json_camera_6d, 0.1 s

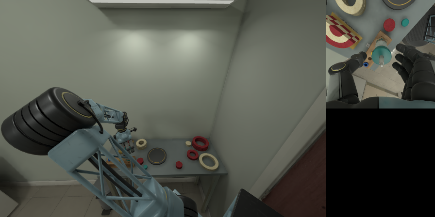R -285 305 841, 0 88 48, 55 40 -73, 81, tips 0 -51 176, 30 49 178, 0 53 178, -30 49 178. Camera 1722, 0 -88 -48
{"arm": {"position": [-0.285, 0.305, 0.841], "rotation": [0.835, -0.261, 0.484, 0.550, 0.398, -0.734], "gripper": 0.081, "thumb": [0.000, -0.051, 0.176], "index": [0.030, 0.049, 0.178], "middle": [0.000, 0.053, 0.178], "ring": [-0.030, 0.049, 0.178]}}

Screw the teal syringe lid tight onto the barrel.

{"arm": {"position": [-0.286, 0.305, 0.840], "rotation": [0.525, -0.404, 0.749, 0.851, 0.250, -0.462], "gripper": 0.079, "thumb": [0.000, -0.052, 0.176], "index": [0.030, 0.050, 0.178], "middle": [0.000, 0.051, 0.178], "ring": [-0.030, 0.049, 0.178]}}
